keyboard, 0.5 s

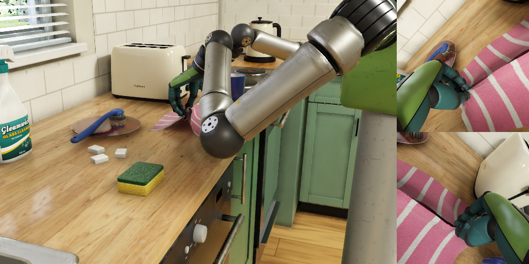R 34 333 1374, -1 100 0, -93 -1 37, 0, tips 14 37 124, 22 49 125, 5 49 125, -12 47 122, -27 49 110. L -36 334 1177, 0 100 -1, 92 0 -38, 0, tips 16 -44 124, 21 -58 125, 4 -53 126, -13 -50 121, -27 -52 110. Camera 391, 0 32 95, 100 -1 0

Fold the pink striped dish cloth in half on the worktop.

R> a21 r32 w8 L> a26 r26 w11
